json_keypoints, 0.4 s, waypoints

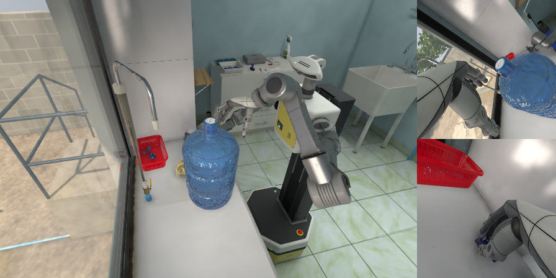R 620 -371 20, 16 -1 -99, 68 -72 12, 23, tips 15 29 134, 26 68 136, 7 70 135, -11 45 66. L 524 236 570, 30 5 -95, -53 84 -13, 95, tips 10 5 134, 25 -107 136, 7 -106 136, -11 -107 132. Camera 771 888 1044, -18 -77 -61, -97 23 0
{"right": {"points": [600.8, -369.2, 138.1, 605.3, -355.2, 17.0, 635.0, -386.5, 22.3], "thumb": [15.1, 29.3, 134.1], "index": [25.7, 67.5, 135.8], "middle": [6.8, 70.4, 135.3], "ring": [-10.8, 44.5, 65.8]}, "left": {"points": [487.9, 229.8, 683.8, 493.4, 284.1, 562.4, 555.0, 187.8, 576.8], "thumb": [9.5, 5.0, 133.9], "index": [24.8, -106.6, 135.6], "middle": [6.6, -106.5, 135.7], "ring": [-11.2, -107.2, 131.6]}}

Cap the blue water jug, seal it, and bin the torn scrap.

{"right": {"points": [536.0, -233.2, 138.5, 543.0, -222.3, 18.4, 565.9, -239.5, 21.6], "thumb": [15.0, 34.2, 133.2], "index": [24.8, 65.1, 134.7], "middle": [6.9, 67.0, 134.4], "ring": [-10.8, 44.5, 65.7]}, "left": {"points": [488.5, 229.7, 683.6, 494.0, 284.0, 562.1, 555.6, 187.6, 576.6], "thumb": [10.0, 5.0, 133.9], "index": [25.2, -106.7, 135.5], "middle": [6.6, -107.5, 135.7], "ring": [-11.2, -107.3, 131.6]}}
